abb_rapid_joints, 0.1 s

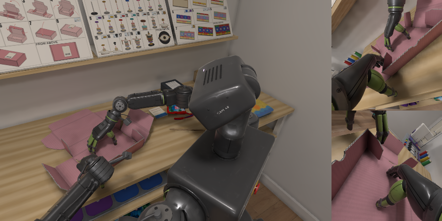R joints 82 23 -88 72 102 -52 -32, 559 -6 766, 1 2 -100, 27 96 2, 91, tips 15 -7 124, 21 99 125, 4 101 125, -13 100 122, -28 100 105. L joints 72 53 -82 134 34 -73 70, 439 126 799, 18 -5 -98, -95 26 -19, 90, tips 15 6 124, 22 -99 125, 4 -99 125, -12 -100 122, -28 -100 105. Torso joints 263. Base. Camera -79 387 1466, 49 -66 -57, -79 -61 2
T_ROB_R: MoveAbsJ [81.9,22.7,-88.3,71.9,102.2,-52.3,-32.1], vmax, fine, tool0;
T_ROB_R: g_MoveTo 91.3;
T_ROB_R: Set_thumb [15.2,-6.5,123.9];
T_ROB_R: Set_index [21.2,99.0,125.1];
T_ROB_R: Set_middle [3.9,100.7,125.0];
T_ROB_R: Set_ring [-12.5,99.6,121.5];
T_ROB_R: Set_little [-27.7,99.8,104.8];
T_ROB_L: MoveAbsJ [72.0,53.1,-81.7,133.7,34.0,-73.3,70.1], vmax, fine, tool0;
T_ROB_L: g_MoveTo 90.3;
T_ROB_L: Set_thumb [15.0,5.9,124.5];
T_ROB_L: Set_index [21.5,-99.3,124.8];
T_ROB_L: Set_middle [3.9,-99.5,125.2];
T_ROB_L: Set_ring [-12.3,-99.8,121.6];
T_ROB_L: Set_little [-27.6,-99.8,104.8];
Set_torso [263.1];
Set_base [0.0,0.0,0.0];

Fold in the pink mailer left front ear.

T_ROB_R: MoveAbsJ [80.8,22.5,-88.6,71.2,102.1,-51.9,-32.8], vmax, fine, tool0;
T_ROB_R: g_MoveTo 76.3;
T_ROB_R: Set_thumb [16.1,0.2,125.3];
T_ROB_R: Set_index [21.1,98.6,125.6];
T_ROB_R: Set_middle [3.4,102.2,126.0];
T_ROB_R: Set_ring [-12.6,99.3,121.6];
T_ROB_R: Set_little [-28.1,99.9,104.8];
T_ROB_L: MoveAbsJ [71.9,53.1,-81.7,133.6,34.0,-73.2,70.0], vmax, fine, tool0;
T_ROB_L: Set_thumb [14.8,5.8,124.8];
T_ROB_L: Set_index [21.7,-98.8,125.3];
T_ROB_L: Set_middle [3.9,-99.8,125.2];
T_ROB_L: Set_ring [-12.4,-99.4,121.6];
T_ROB_L: Set_little [-27.6,-99.8,105.1];
